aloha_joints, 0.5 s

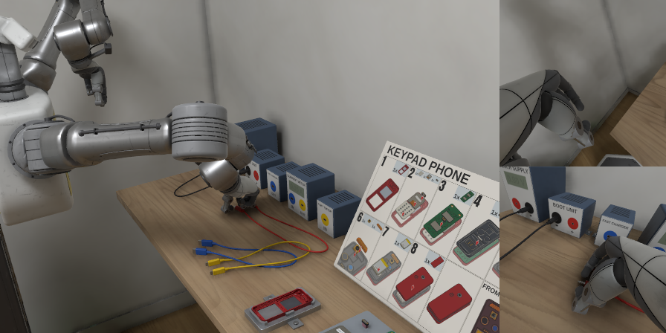R joints 84 75 -102 118 -126 23 -95, 538 -173 4, -7 43 -90, 99 16 0, 9, tips 17 33 122, 18 69 124, 7 47 80, -11 43 72. L joints 136 53 -86 135 -54 101 -9, 287 129 292, 5 -7 -100, -35 -93 4, 10, tips 17 -32 122, 18 -69 123, 7 -47 80, -11 -43 71. Torso joints 623. Base. Camera 4 -1395 670, 40 83 -38, 88 -46 -8
[2.373, 0.922, -1.498, 2.365, -0.951, 1.770, -0.150, 0.10, 0.017, -0.032, 0.122, 0.018, -0.069, 0.123, 0.007, -0.047, 0.080, -0.011, -0.043, 0.071, 1.466, 1.307, -1.774, 2.053, -2.208, 0.407, -1.654, 0.08, 0.017, 0.033, 0.122, 0.018, 0.069, 0.124, 0.007, 0.047, 0.080, -0.011, 0.043, 0.072, 0.623, 0.000, 0.000, 0.000]

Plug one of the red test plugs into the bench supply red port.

[2.372, 0.922, -1.499, 2.362, -0.952, 1.771, -0.152, 0.09, 0.017, -0.032, 0.123, 0.018, -0.069, 0.123, 0.007, -0.047, 0.080, -0.011, -0.043, 0.071, 1.502, 1.341, -1.855, 2.016, -2.134, 0.325, -1.747, 0.11, 0.017, 0.032, 0.123, 0.017, 0.070, 0.123, 0.007, 0.047, 0.081, -0.011, 0.043, 0.072, 0.623, 0.000, 0.000, 0.000]
